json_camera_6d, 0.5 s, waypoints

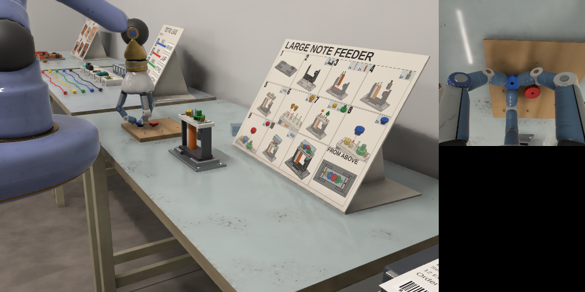R -229 -68 1202, -1 95 32, 100 0 2, 19, tips 0 -16 134, 15 9 134, -16 9 133. Base. Camera 340, 1 -95 -32
{"arm": {"position": [-0.229, -0.068, 1.202], "rotation": [-0.020, -0.319, 0.947, 1.000, 0.001, 0.022], "gripper": 0.019, "thumb": [0.000, -0.016, 0.134], "index": [0.015, 0.009, 0.134], "middle": [-0.016, 0.009, 0.133]}, "base": [0.000, 0.000, 0.000]}

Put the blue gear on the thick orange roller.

{"arm": {"position": [-0.227, -0.082, 1.193], "rotation": [-0.038, -0.319, 0.947, 0.999, -0.004, 0.039], "gripper": 0.003, "thumb": [0.000, -0.015, 0.131], "index": [0.011, 0.006, 0.130], "middle": [-0.012, 0.007, 0.130]}, "base": [0.000, 0.000, 0.000]}
